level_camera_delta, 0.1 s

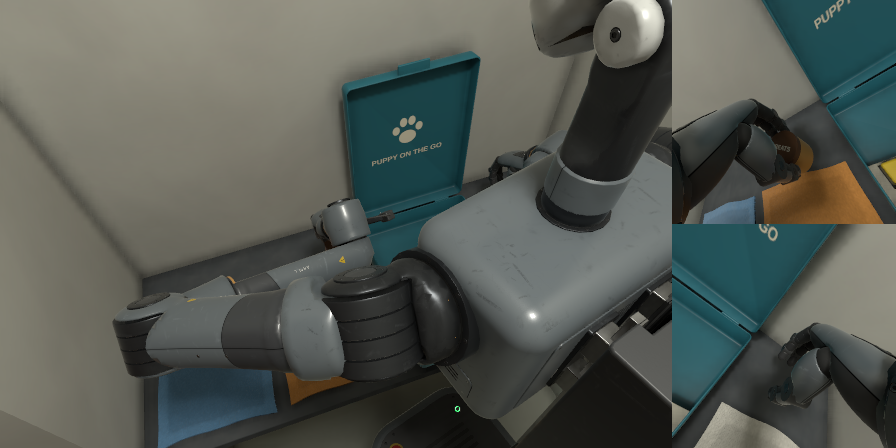R 358 810 775, 0 100 0, -31 0 95, 44, tips 17 17 124, 26 77 125, 6 77 125, -13 40 67. L -64 766 593, 0 100 0, 43 0 -90, 49, tips 17 -14 124, 26 -79 125, 6 -79 125, -13 -42 57. Base. Camera 930, -7 76 64, 100 9 0

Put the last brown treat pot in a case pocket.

R500500500500500500501t500500500i500500500m500499500r500500499 L542499489500515500485t501486498i499507499m500507498r500501501 B500500500
